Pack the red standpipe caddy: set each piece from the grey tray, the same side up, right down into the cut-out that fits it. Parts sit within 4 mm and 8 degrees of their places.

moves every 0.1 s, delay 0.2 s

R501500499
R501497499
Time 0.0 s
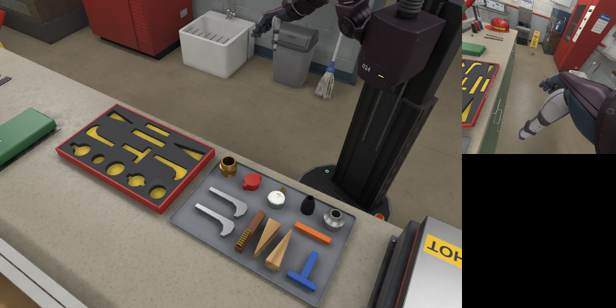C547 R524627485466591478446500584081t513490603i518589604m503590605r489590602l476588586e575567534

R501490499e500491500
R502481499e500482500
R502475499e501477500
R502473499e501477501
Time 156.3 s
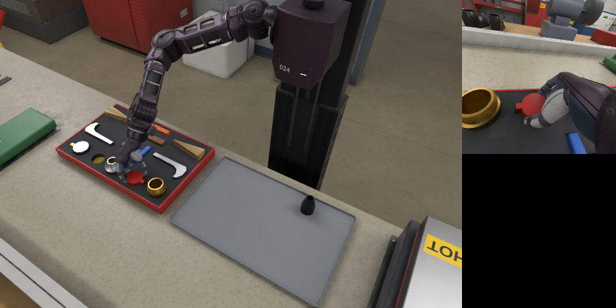C547 R425701414524587457412501452032t513507605i513566605m506537556r492535549l482534545e447644508

R522465496500497500500t500499500i500506500m500500503r500500502l500500501
R537468494500494500500i500505500m500500504r500500503l500500502
R549479492500491499500m500500505l501499504e498493500
R556489490500490499500i500501500l501498503
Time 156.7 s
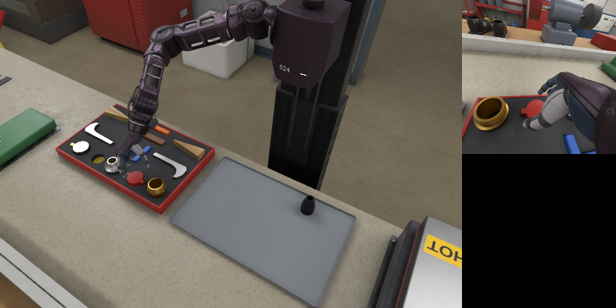C547 R429692413525587458413501450039t513503605i513572605m506537557r492535550l482534545e446641510

R558495489499490500500r500500502l501499502
R559499489499490500500l500500501
R559500490500490499500m500500501l500500501
R559500490500489499500r500500501
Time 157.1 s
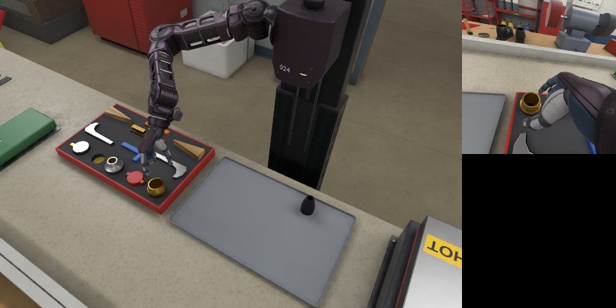C547 R447686410530587460419501441039t513504605i513575605m506537561r492535552l482533549e446641508

R559500489500489499500e504510477
R558500489500490500500r500499501e505510474
R558499489500490500500
R558500490499490500500
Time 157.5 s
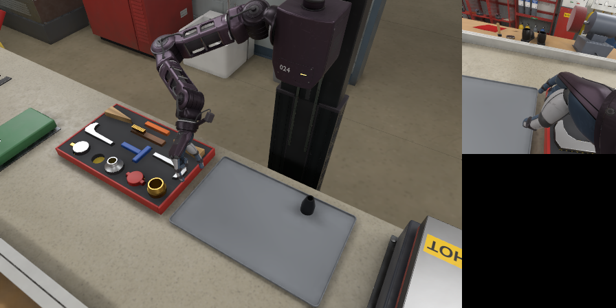C547 R474686405536586465430501429039t513504605i513574605m506537562r492535554l482533550e447646500

R558500490499490499500r500499501
R559500490500490499500e516513465
R558499489500490500500e518511463
R559499489500490500500e521511462
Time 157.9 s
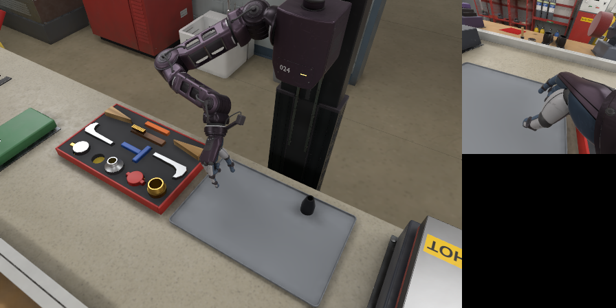C547 R498686401541586470440500420039t513504605i513574605m506537562r492534555l482533550e452652487

R559500490500490500500e525512463
R559500490499490499500e527510464
R559500490499490499500
R558500489500490500500
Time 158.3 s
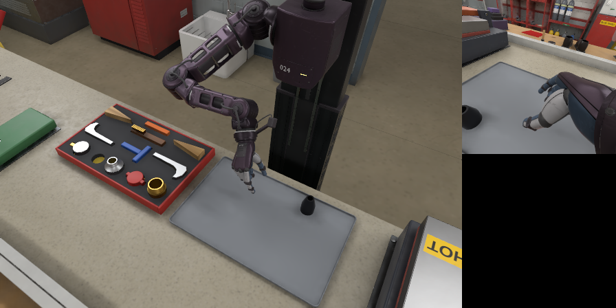C547 R518685397545586475451500413039t513504605i513574605m506537562r492533556l482533550e461657471

R556503490500490500500
R550509491500491499500
R539514494499493499500e525508485
R522515497
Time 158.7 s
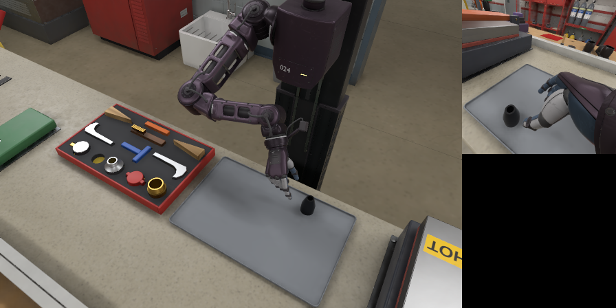C547 R545686393549586482465500406039t513504605i513574605m506537562r492533556l482533550e474660457

R508512499
R501507500500500500500
hold
hold
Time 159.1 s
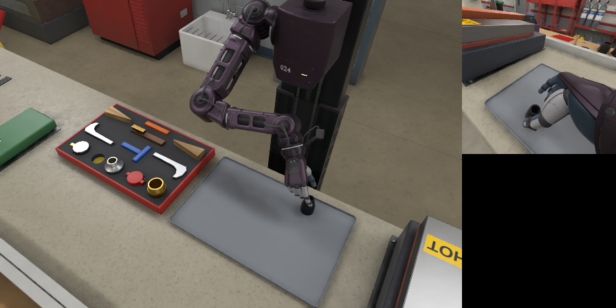C547 R555692391550585485471500404038t513504605i513574605m506537562r492533556l482533550e481664454

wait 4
R500501500
hold
hold
hold
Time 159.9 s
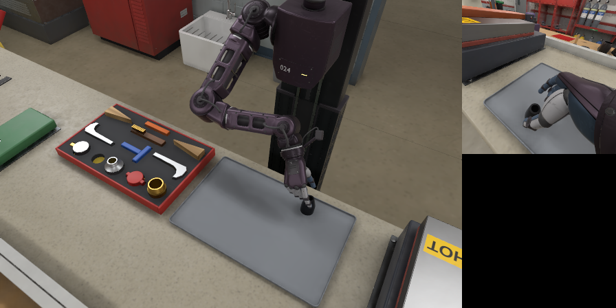C547 R555692391550585485471500404038t513504605i513574605m506537562r492533556l482533550e481664454

R500508500t500503500i500495500
R500517500
R500524500i500495500
R500525501t500502500i500495500
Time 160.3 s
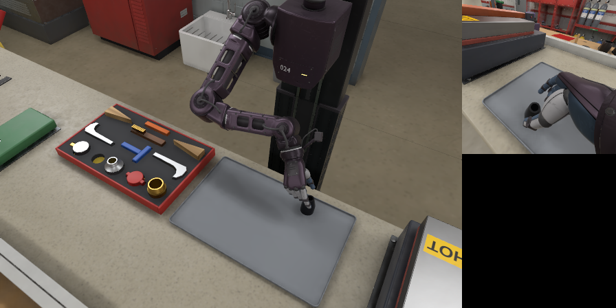C547 R555693391550585485471500404038t513505605i513573605m506537562r492533556l482533550e481664455

R500521501t500502500i500495500
R501515500t500502500i500495500e502504503
R501508500t500503500i500495500
Rt500503500i500495500
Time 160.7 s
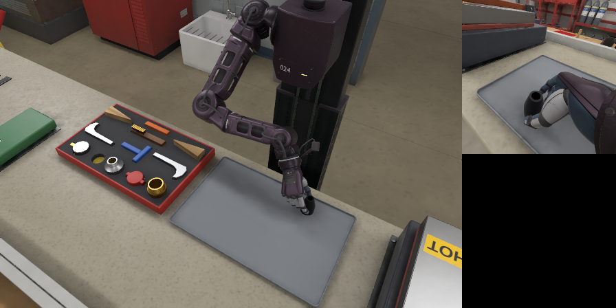C547 R555703391550585485471500404031t513508605i513567605m506537562r492533556l482533550e482669458

Rt500504500i500495500
Rt500504500i500499500
Rt499504500
Rt499502499i500496499
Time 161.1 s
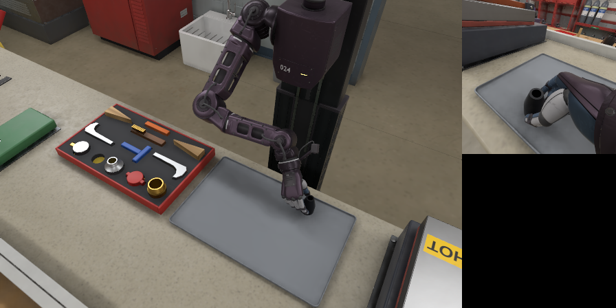C547 R555705391550585485471500404024t513512605i513562606m506537562r492533556l482533550e483669458

Rt500506499i501491498m500500498r500500498l500500499
Rm500500497l500500498
Rt501507499r500500497l501500498
R501496500t501510499i501491499m500500497l501500498
R501490500r500500498l501500498
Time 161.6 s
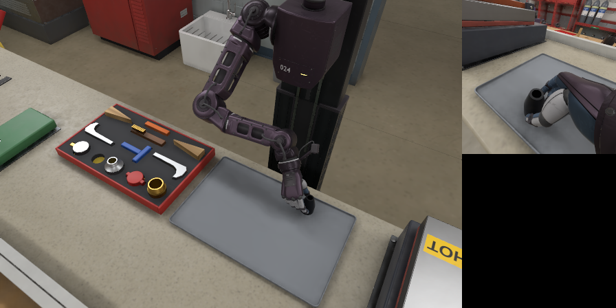C547 R555705391550585485471500404023t513512604i513560605m506537560r492533554l482533548e483669458

R498479501500501500500t501510499i501490498m500500497r500500498l500500498
R492466503500502500500r500500498l500500498
R480459506501505500500e480481498
R466463510501508500500m500500498r500500498l500501498e473480506
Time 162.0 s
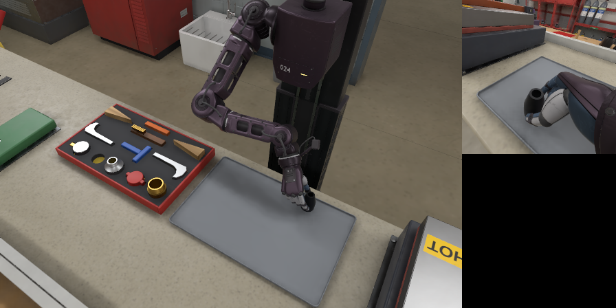C547 R554701391550585485471500404023t513513604i513560606m506537558r492533552l483533546e482668457

R455471513501510500500e467481516
R449481515502511500500e463476521
R447489516502512499500m500500498r500501499l500501499e463478527
R446495516502513499500e467484534
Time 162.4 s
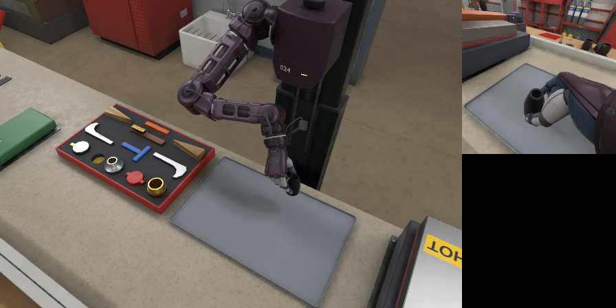C547 R539685395548585480459501409023t513513605i513559605m506537555r492533549l482534544e472660460

R445498516502513499500e471489539
R445499516502512500500m500501499r500501499l500501499e474489541
R445500516501513500500e477489542
R446499516501513499500e481487541
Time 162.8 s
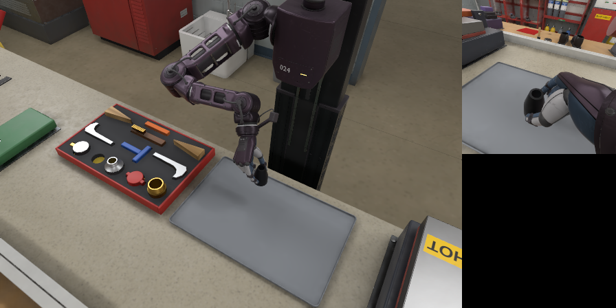C547 R516683402546585473444504417023t513513605i513559605m506537553r492534548l482535543e458653473

R446500516502513499500e483486541
R447500516502512499500t502511499r499501499e486485540
R446500516501513499500
R445499515501513499500
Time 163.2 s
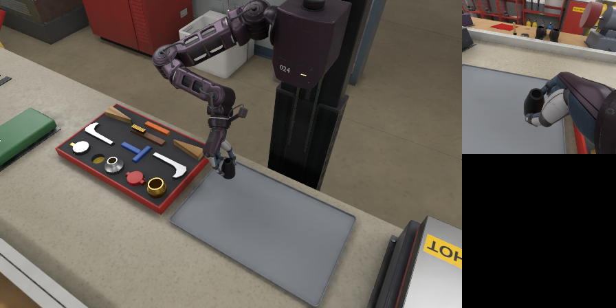C547 R493683408541585467430507429023t513513605i513559605m506538553r492535548l482535543e450648490

R445499515501513499500
R446499515501513500500
R446500516501513500500
R447500516501513499500
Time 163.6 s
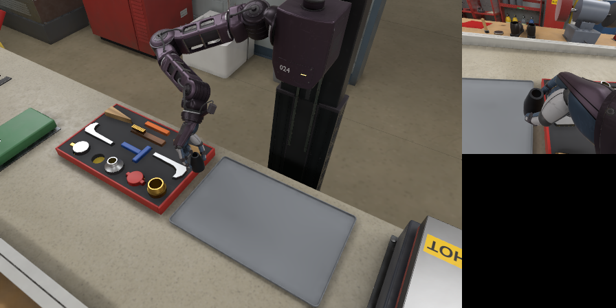C547 R473683413537585462420509441023t514513605i513559605m506538553r491536547l482535543e446643505

R446499516501513499500
R445499516501513499500t500510499
R445499516501513499500
R447499515500513499500
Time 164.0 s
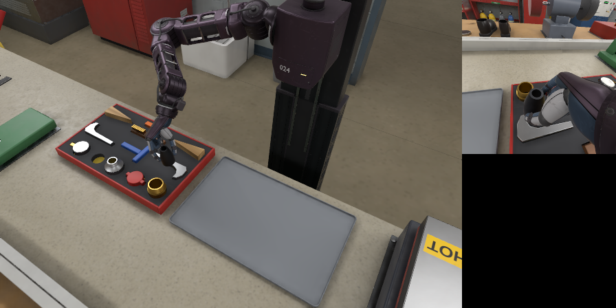C547 R448683421530585457410511459023t514513605i513559605m506538553r491536547l482535543e446638516

R447499515500512499500
R445499516500513499500
R445499516500513499500
R446500515500513499500e499495498
